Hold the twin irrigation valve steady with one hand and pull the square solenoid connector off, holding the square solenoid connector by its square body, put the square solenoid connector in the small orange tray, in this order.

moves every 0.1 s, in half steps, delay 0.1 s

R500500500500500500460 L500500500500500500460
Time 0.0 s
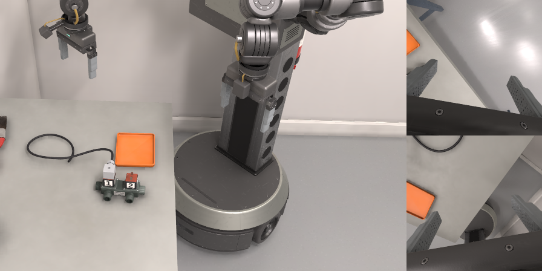C543 R435743569500600500425500566110e439669630 L545717498500600500575500434110e600646526

R503502495498498501460 L496504501500510503460e503496503
R509504485494496502460 L487512500501524507460e508494504
R513506474490492503500e504492499 L480520501499542511460e516502497
R515506467488490504460e504494499 L473526499497556518468e524516488
R519508464487488506465e502506496 L468534498495570522500e531532478
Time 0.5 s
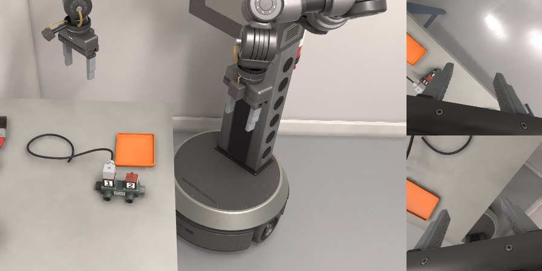C543 R437744565498600495422502563073e439668629 L541720498494600500558504419056e601646526

R522510457485486507500 L463538496492578525500e531540472
R523512453484486505500 L459540497487580526500e532550469
R524512450482484507500 L458540498481580528500e532556469
R524512450482484507500 L459538500477580526500e528550475
R525510451482484507500 L460536499475578526500e525542480
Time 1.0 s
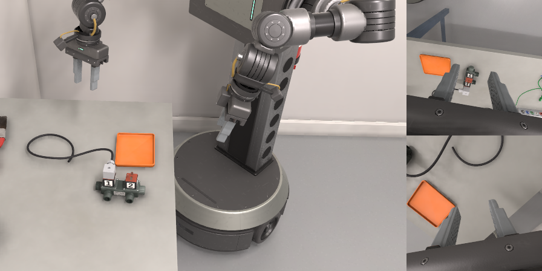C543 R443747553494598481414505552045e440670627 L531731498472596501490498401045e609657519

R525510451481484508500 L460538499471578528500e523538484
R525510449481484508500 L460540499469578528500
R527510450482484507500 L460538499465574526500
R525512451482486507500 L459538497460572527500e518554481
R525510451482486507500 L459536497457570530500
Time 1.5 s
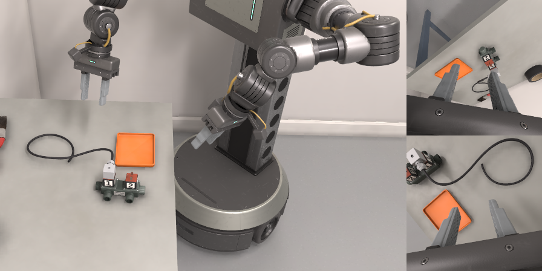C543 R450750540492593464408506538045e442674624 L520741497451587502432463436045e613667515

R525510451482484507500 L462536497454568529500
R525510451481484508500 L463538499450566527500
R525510451479484506500 L462538500447564527500
R525510451482484507500 L460536499446562528500
R525510451482484507500e510518484 L459538497441560529500
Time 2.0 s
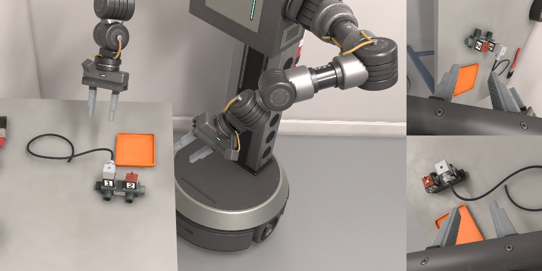C543 R456753526492585448403505523045e443680620 L510750497432573503427432507045e616680511

R525508454482486507500e510516487 L462538497439556529500e497554490
R523508458484488505500e508518488 L463536499439552529500
R521508462487488506500 L462536497436548529500
R518506465487488506500 L460536499431546530500e484556493
R516506472488490504500 L465536498432542527500e488564494
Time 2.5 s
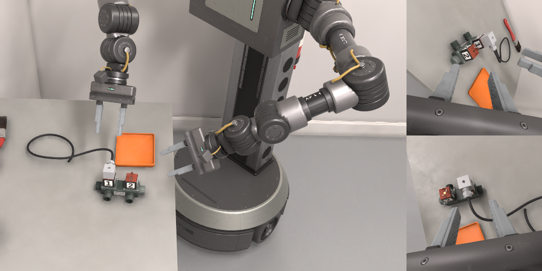C543 R462755515495577436401502510045e446684616 L499760496417555504465442574045e613693508

R515504475490492503500 L466534499433538526500e481558495
R511502481493494503500e505508496 L470528498440530525500e476546499
L474524500448524522500
R502500499 L480520501459518516500
L483516501467514514500
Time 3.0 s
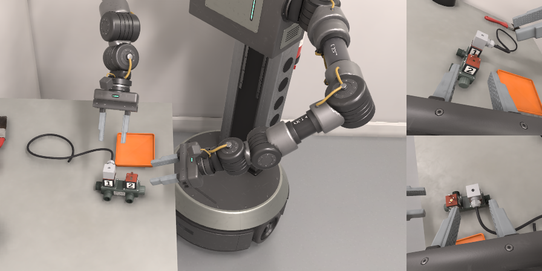C543 R465756510496572431400499505045e448688614 L491768496408538504499488599045e608706507

L492508499479508509500
L497504500
hold
hold
R499502498 L496500501
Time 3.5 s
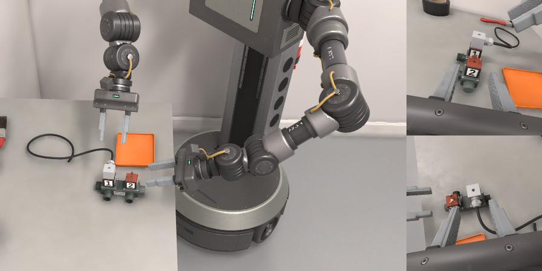C543 R465756510496572431400500505045e448688614 L490770496406534504504500600045e605710508

R499514486 L476508502
R499528473 L451516503
R497542461 L431522504500502500500
R496546454 L426526504
R499542457 L431524504
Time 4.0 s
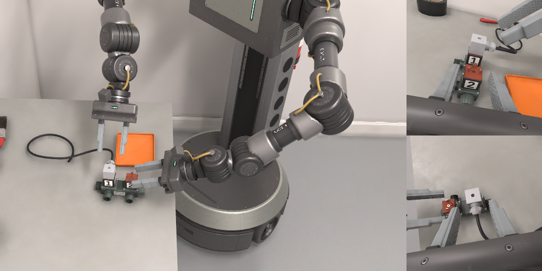C543 R465763503497572431400500505045e452693610 L478773496406534505505500600045e597713508

R500534464 L443518502
R500526472499502498500 L457512504
R499520480 L470510504
L484504503500500500500
R500502497
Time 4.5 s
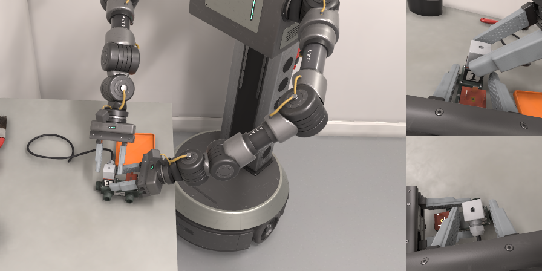C543 R464771495497572431400501505045e462703604 L466778497406534505505500600045e583719511

hold
L500498500500500500460
L500500500500500500460
L500500500500500500460
L500500500500500500464
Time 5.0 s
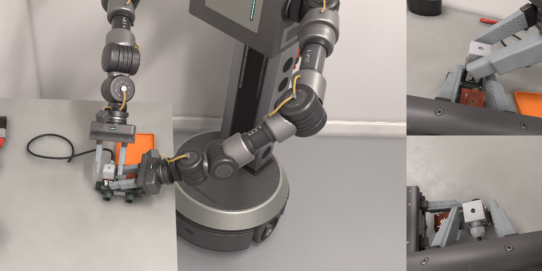C543 R464771495496572431400500506045e462703604 L466777497406534505506500600030e582720511

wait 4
R498500501500500500460
R498500501500500500460
R500500500500500500460
hold
hold
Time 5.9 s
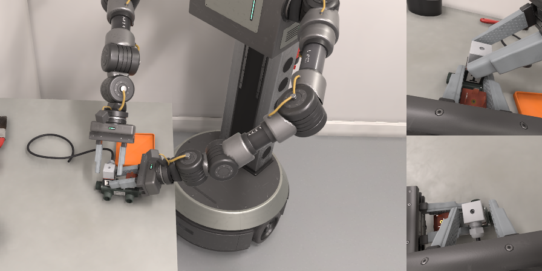C543 R464771495496572431400500506045e462703604 L466777497406534505506500600030e582720511

hold
R500500500500500500460
R498500501498500501472
hold
hold
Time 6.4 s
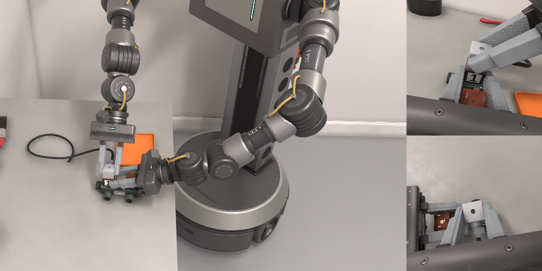C543 R464771495496572430400500505027e462704604 L466777497406534505506500600030e582720511

R500498500 L500502500
R500494500 L502504499
R500490500 L502506499
R500484500 L502508499
R500476500500500500500
R501470502
R501466502
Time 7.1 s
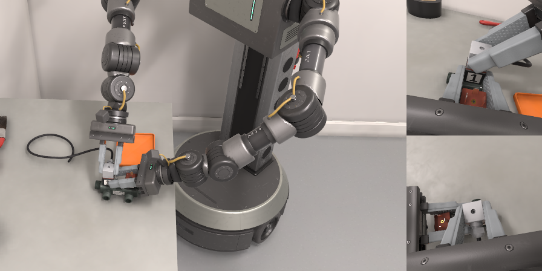C543 R464770495496572431400500506027e463703603 L465777497405532506506500600030e582720511

R501462502 L504516499
R500462500 L504516499
R499468506498500501500
R501494502
hold
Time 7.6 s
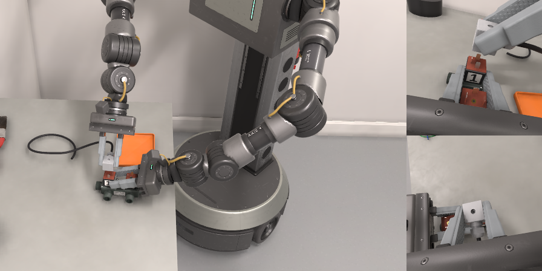C543 R464763496496572430400500506027e461699604 L466777497406533505505500600030e582720511

R500508497
hold
hold
hold
R509492524500494500500e473474517 L500504500500500497516
